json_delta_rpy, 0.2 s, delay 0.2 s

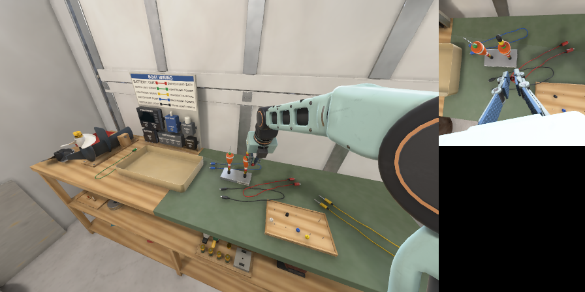R 501 378 212, 36 25 -90, 57 -82 0, 14. Camera -8 188 616, 68 51 -53, 60 -80 0

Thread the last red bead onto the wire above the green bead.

{"arm": {"position": {"x": 8.1, "y": 43.6, "z": 13.2}, "rotation": {"roll": -0.4, "pitch": 0.2, "yaw": 1.7}, "grip": 0.07}}
